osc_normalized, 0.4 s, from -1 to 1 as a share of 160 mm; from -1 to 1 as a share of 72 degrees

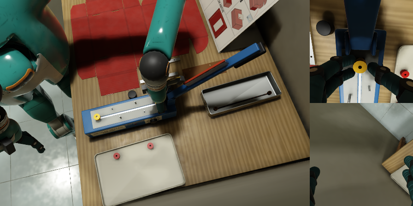R 392 -91 285, 20 -43 -88, -27 84 -48, 126, tips 0 -75 146, 12 74 147, -12 74 147. L 406 314 97, 1 0 -100, 92 -39 1, 18, tips 0 18 145, 12 -17 147, -12 -17 146. Base. Camera 643 172 829, -30 17 -94, 58 81 -5

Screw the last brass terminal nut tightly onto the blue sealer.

[0.000, 0.000, 0.000, 0.000, 0.000, 0.000, -1.00, 0.000, 0.000, 0.000, 0.000, 0.000, 0.000, 0.000, 0.000, 0.000, 0.000, 0.013, 0.000, -0.006, -0.001, 0.543, 0.78, 0.000, -0.027, 0.000, 0.000, 0.029, 0.000, 0.000, 0.026, 0.000, 0.000, 0.000, 0.000]
